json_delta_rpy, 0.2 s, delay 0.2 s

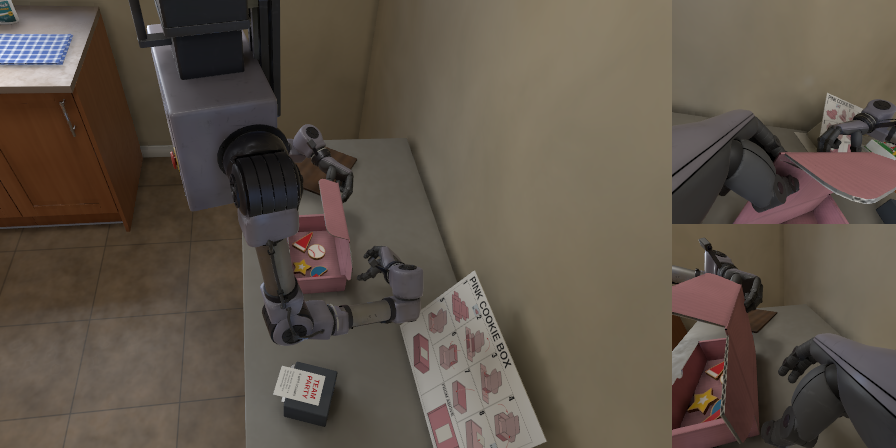R 345 -108 145, -42 38 -82, 67 74 0, 58, tips 15 10 124, 24 83 125, 5 83 125, -11 40 66, -27 38 59. L 352 116 192, -30 -83 -46, -94 34 -1, 2, tips 16 -32 124, 21 -48 124, 5 -48 126, -12 -43 57, -28 -40 51. Base. Camera -99 -780 1252, 29 58 -76, 93 -36 8

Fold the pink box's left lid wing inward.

{"right": {"position": {"x": -15.0, "y": 3.9, "z": -0.1}, "rotation": {"roll": 0.5, "pitch": 0.5, "yaw": -0.8}, "grip": 0.60}, "left": {"grip": 0.00}}
